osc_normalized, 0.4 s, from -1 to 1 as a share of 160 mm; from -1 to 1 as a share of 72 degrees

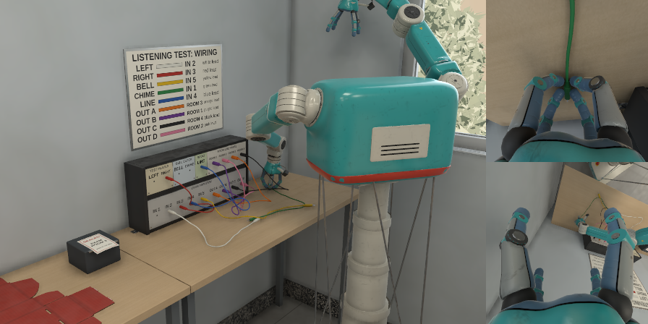R 480 -90 1447, 14 10 -98, -17 98 7, 126, tips 0 -73 123, 72 0 123, 0 72 123, -72 0 123. L 580 179 774, 17 6 -98, -90 41 -13, 17, tips 0 15 123, 15 0 123, 0 -15 123, -15 0 123. Base. Camera -1316 776 1485, 93 -23 -29, -24 -97 -1

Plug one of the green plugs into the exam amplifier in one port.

[0.000, 0.000, 0.000, 0.000, 0.000, 0.000, -1.00, 0.000, 0.000, 0.000, 0.000, 0.000, 0.000, 0.000, 0.000, 0.000, 0.000, 0.000, 0.000, 0.000, 0.000, 0.000, 0.000, 0.000, 0.000, 1.00, 0.000, -0.049, -0.003, -0.034, 0.000, 0.001, 0.000, -0.002, -0.003, -0.002, 0.000, -0.003, 0.000, 0.000, 0.000]
